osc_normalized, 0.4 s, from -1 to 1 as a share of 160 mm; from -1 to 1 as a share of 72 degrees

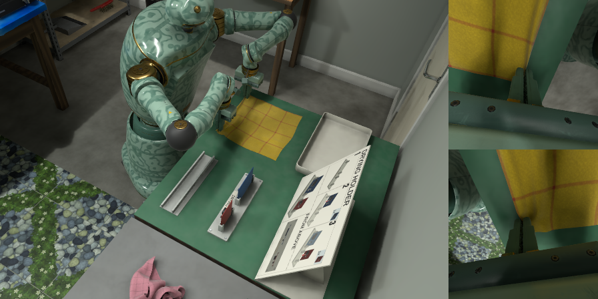R 396 -113 14, 1 0 -100, 100 -1 1, 2. L 395 120 14, 1 -1 -100, -100 -1 -1, 2. Base. Camera 862 -1025 1042, -29 60 -75, 87 49 6

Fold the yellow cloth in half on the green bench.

[0.094, 0.002, 0.263, 0.000, 0.000, 0.000, 1.00, 0.095, -0.005, 0.263, 0.000, 0.000, 0.000, 1.00, 0.000, 0.000, 0.000]
